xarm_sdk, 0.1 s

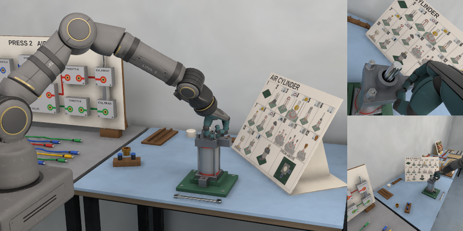R 476 -385 949, 11 14 -98, 75 -66 -1, 0, tips 16 29 90, 15 47 92, 5 37 57. Base. Camera -850 -769 1414, 90 35 -27, 35 -94 -2
arm.set_servo_cartesian([475.6, -384.6, 949.5, -179.3, -10.2, 48.3])
arm.set_gripper_position(4)
arm.move_thumb(15.8, 28.8, 90.3)
arm.move_index(15.4, 47.1, 92.1)
arm.move_middle(5.1, 36.5, 57.1)
base.move(0.0, 0.0, 0.0)

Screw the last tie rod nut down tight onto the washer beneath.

arm.set_servo_cartesian([477.2, -384.4, 953.5, -179.6, -9.7, 16.1])
arm.set_gripper_position(0)
arm.move_thumb(18.8, 52.8, 72.8)
arm.move_index(21.4, 25.0, 72.0)
arm.move_middle(5.1, 36.6, 54.9)
base.move(0.0, 0.2, 0.0)
